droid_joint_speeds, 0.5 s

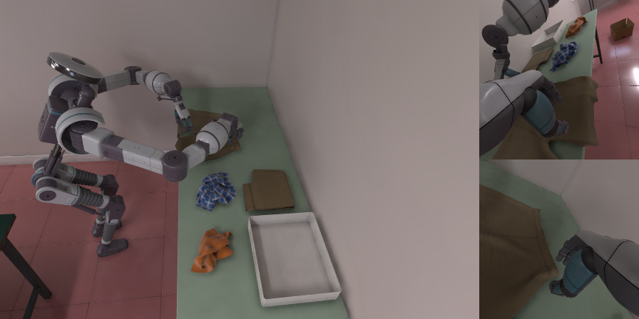R joints 116 50 -84 84 84 -53 2, 893 -261 102, 0 0 -100, 85 53 0, 52, tips 21 22 153, 30 94 155, 6 94 154. L joints 106 36 -71 114 81 -67 1, 632 -62 136, -1 0 -100, -26 96 0, 52, tips 21 -22 153, 30 -94 155, 6 -95 154. Torso joints 351. Base. Camera 137 -1584 1371, 38 62 -69, 88 -47 6

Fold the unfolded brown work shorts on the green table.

[-0.03, -0.09, 0.06, -0.24, 0.41, -0.08, -0.75, 0.56, 0.000, 0.000, 0.000, 0.000, 0.000, 0.000, 0.000, 0.000, 0.000, -0.01, -0.34, -0.09, -0.16, 0.13, -0.01, -0.38, 0.56, 0.000, 0.000, 0.000, 0.000, 0.000, 0.000, 0.000, 0.000, 0.000, -0.004, 0.000, 0.000, 0.000]
